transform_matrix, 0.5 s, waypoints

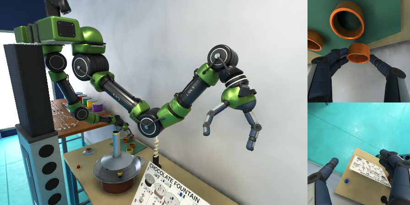R 138 -827 593, -52 -4 -85, -38 91 19, 97, tips 0 -58 146, 12 56 147, -12 56 147. L 653 170 57, 43 -34 -84, 63 77 0, 45, tips 0 31 145, 12 -32 147, -12 -31 147. Base. Camera -315 -952 810, 72 63 -28, 66 -75 2
right matrix: -0.764 -0.382 -0.520 0.138 -0.423 0.905 -0.043 -0.827 0.487 0.187 -0.853 0.593; gripper: 0.097; thumb: 0.000 -0.058 0.146; index: 0.012 0.056 0.147; middle: -0.012 0.056 0.147
left matrix: -0.645 0.635 0.425 0.653 0.533 0.773 -0.345 0.170 -0.547 0.004 -0.837 0.057; gripper: 0.045; thumb: 0.000 0.031 0.145; index: 0.012 -0.032 0.147; middle: -0.012 -0.031 0.147
base: 0.000 0.000 0.000

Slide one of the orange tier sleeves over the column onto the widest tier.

right thumb: 0.000 -0.059 0.146; index: 0.012 0.057 0.147; middle: -0.012 0.057 0.147
left matrix: -0.568 0.715 0.408 0.549 0.613 0.698 -0.369 0.079 -0.549 0.041 -0.835 0.196; gripper: 0.031; thumb: 0.000 0.019 0.142; index: 0.012 -0.020 0.145; middle: -0.012 -0.021 0.145
